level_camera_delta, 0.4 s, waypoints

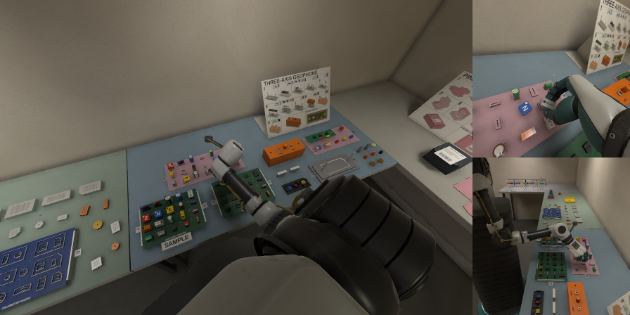R -45 678 550, -30 94 17, 42 -3 91, 16, tips 15 32 124, 23 63 125, 7 62 125, -10 42 57, -22 42 51. Base. Head -41 52. Camera 737, 0 78 62, 100 0 0

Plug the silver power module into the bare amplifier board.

R531495463501423500485t501510497i499496499m500494498r499501499l500500500 B500500500
